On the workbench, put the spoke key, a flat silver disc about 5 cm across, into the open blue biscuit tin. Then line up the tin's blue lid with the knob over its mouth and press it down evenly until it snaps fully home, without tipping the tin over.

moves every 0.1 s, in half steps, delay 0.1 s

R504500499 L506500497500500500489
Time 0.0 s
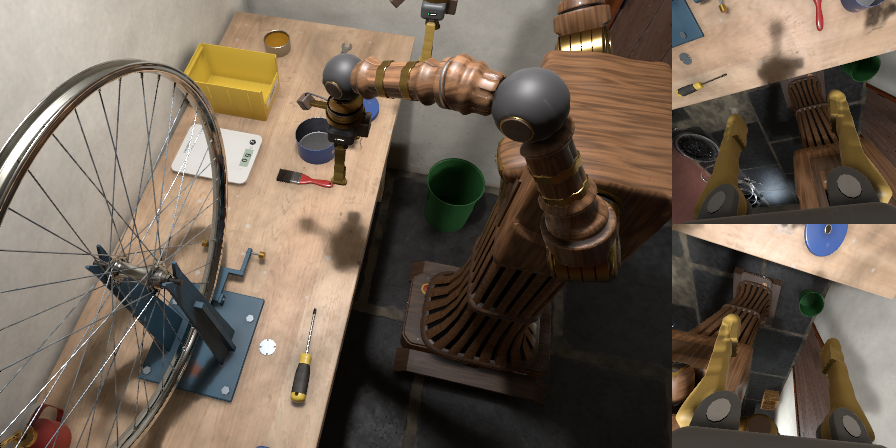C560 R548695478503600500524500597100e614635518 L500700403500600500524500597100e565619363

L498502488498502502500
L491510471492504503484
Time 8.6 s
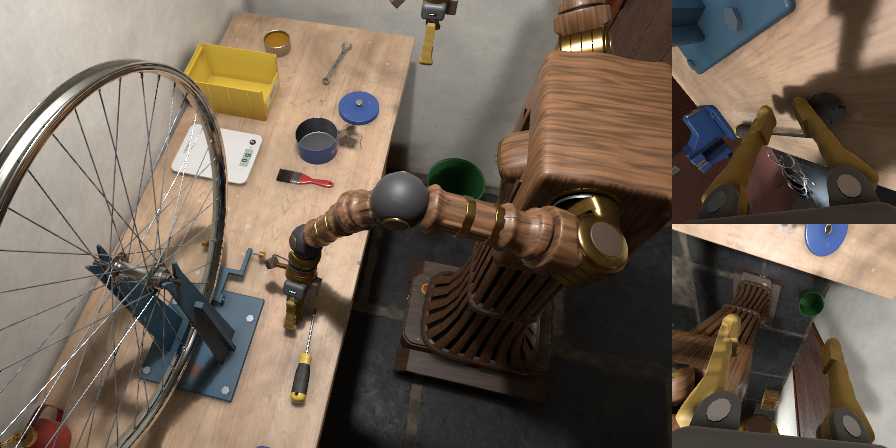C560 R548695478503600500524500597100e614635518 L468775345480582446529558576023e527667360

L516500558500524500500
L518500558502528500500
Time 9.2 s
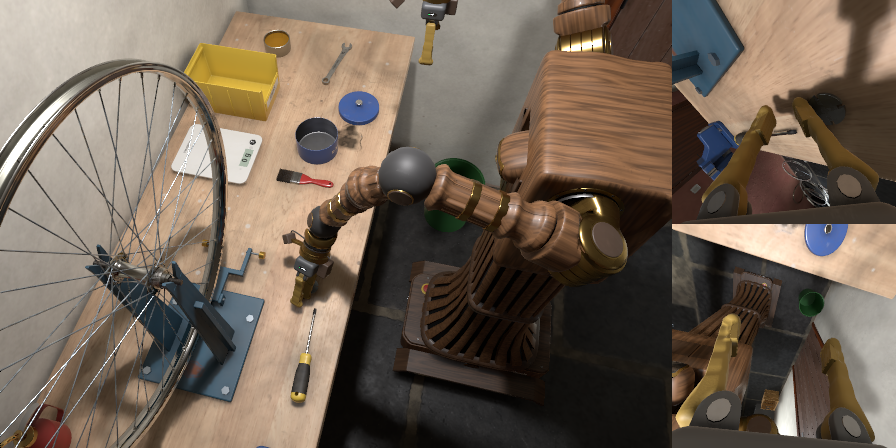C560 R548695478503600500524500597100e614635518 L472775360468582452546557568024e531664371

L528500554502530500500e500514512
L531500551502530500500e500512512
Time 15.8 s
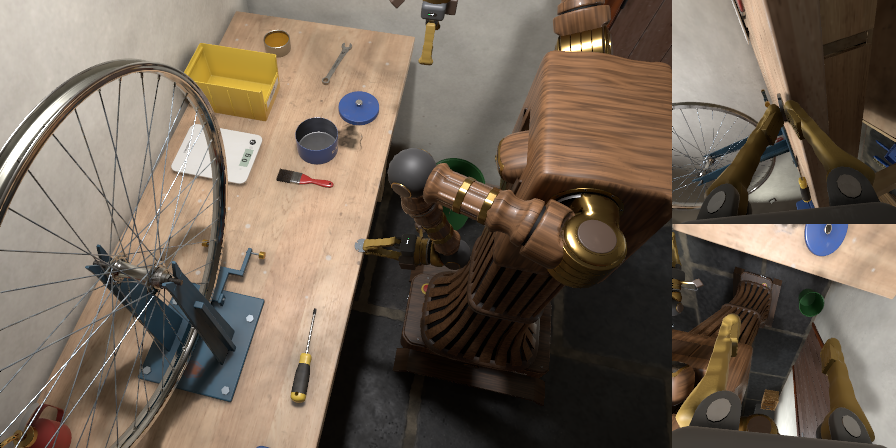C560 R548695478503600500524500597100e614635518 L510774393407527523526596493004e537688389

L460432550497500484500e489382461
L448440566497500480500e497384460
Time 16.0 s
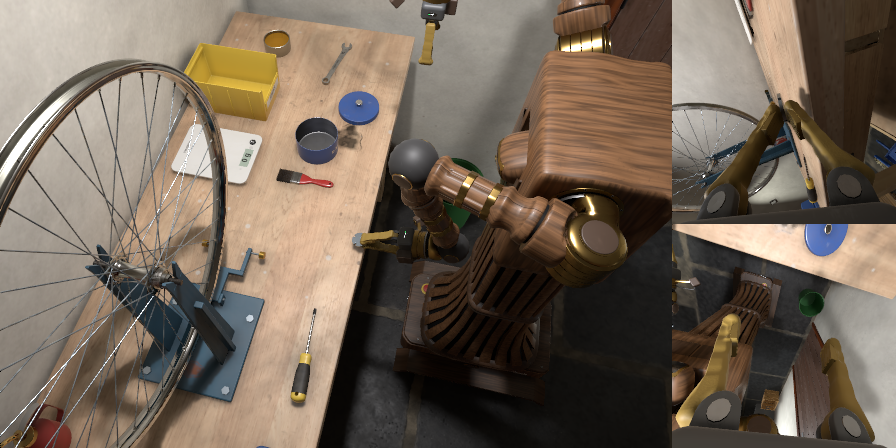C560 R548695478503600500524500597100e614635518 L507767396407530523529595492004e536677387

L442450577494500479500e506398466
L443454583494500477500e500418453
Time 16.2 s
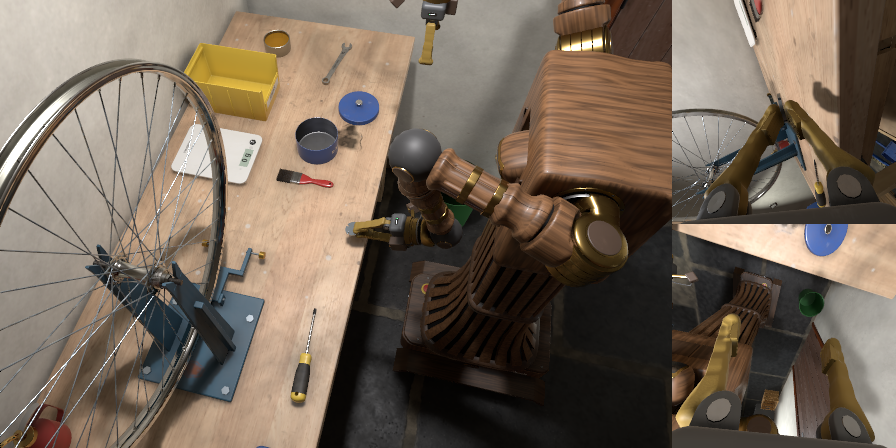C560 R548695478503600500524500597100e614635518 L502763402409536522535593491004e537667384

L446458586496500476500e498438456
L449462590496502474500e503452471
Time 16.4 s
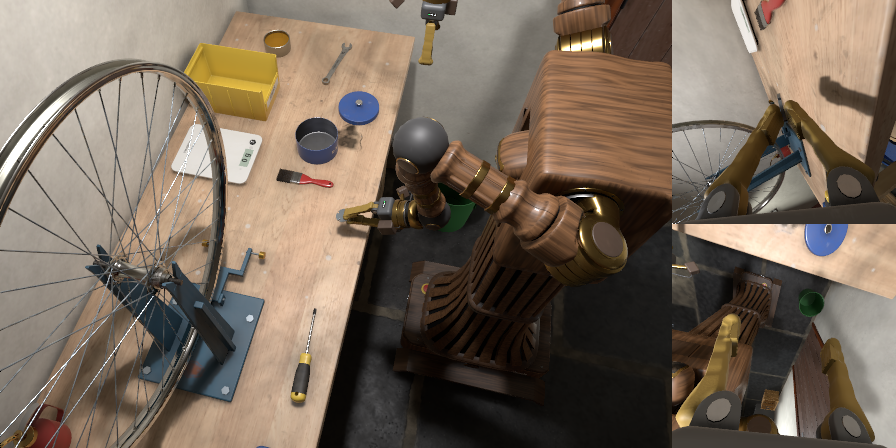C560 R548695478503600500524500597100e614635518 L497759410412543521542590489004e537660381

L453468593493502473500
L460472600493502471500e509486503
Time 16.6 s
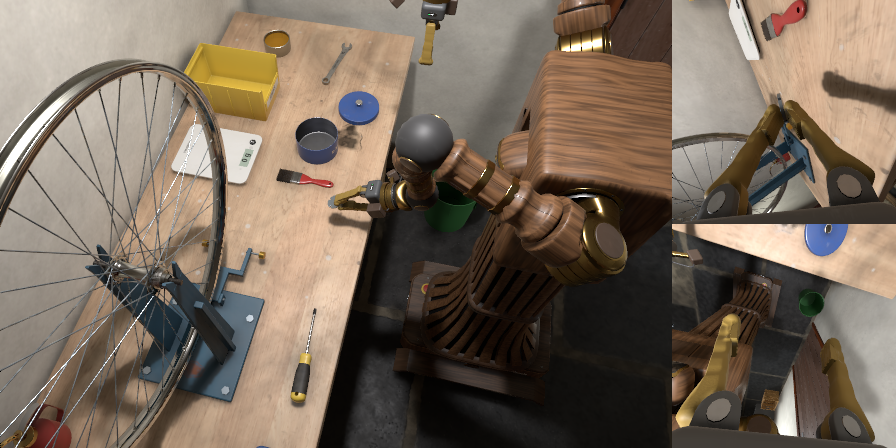C560 R548695478503600500524500597100e614635518 L491756418416550520549586488004e539655380

L469478603493502471500e499508504
L473482604495506470500e486530500
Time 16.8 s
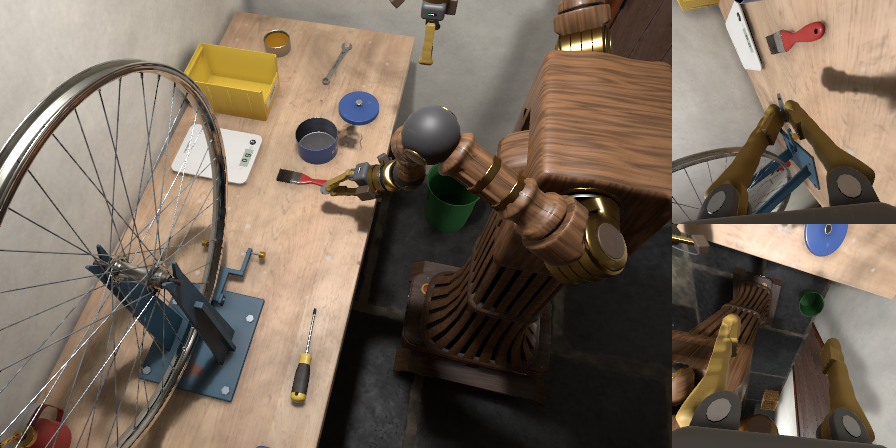C560 R548695478503600500524500597100e614635518 L488753427421558519556581485004e540654381

L478488605495512470500e486542513
L482492609493518473500e483558517
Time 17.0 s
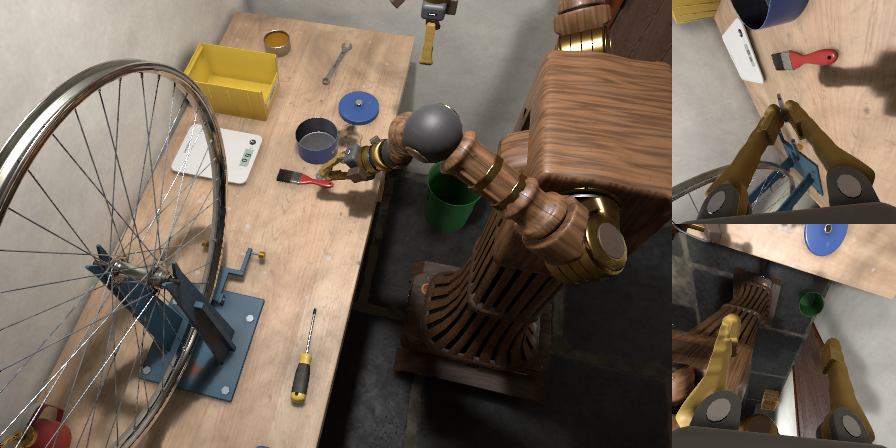C560 R548695478503600500524500597100e614635518 L485752437427566519563575483004e540655381

L484494610493522473500e479576520
L486496608492524475500e478596524
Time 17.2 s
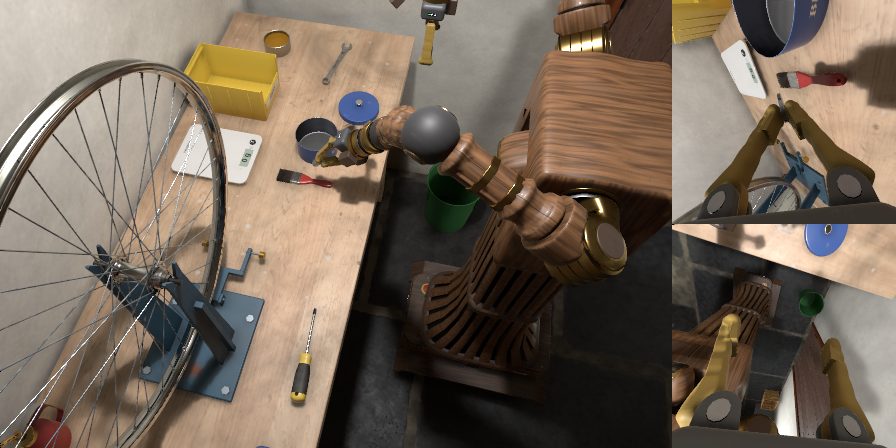C560 R548695478503600500524500597100e614635518 L483751447434572521569569477004e539659383

L485500600492526477500e483610531
L487502591490528479500e491626540
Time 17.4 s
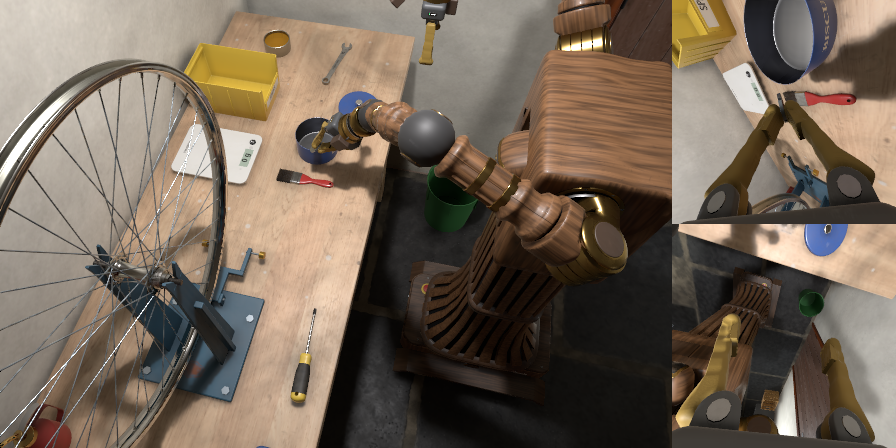C560 R548695478503600500524500597100e614635518 L481750457442578523572563470004e538665385

L491504575491528481500
L498506557491526483500
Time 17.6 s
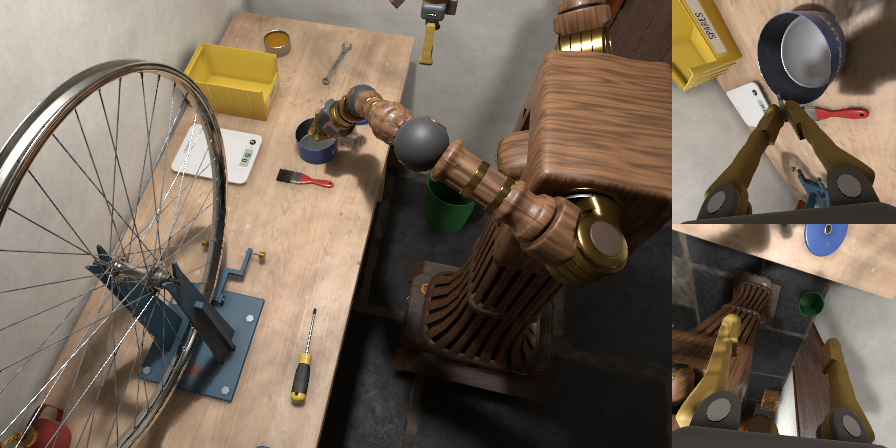C560 R548695478503600500524500597100e614635518 L479750466449582526573557462004e538673389

L502508534494524489500
L509508519495520495500
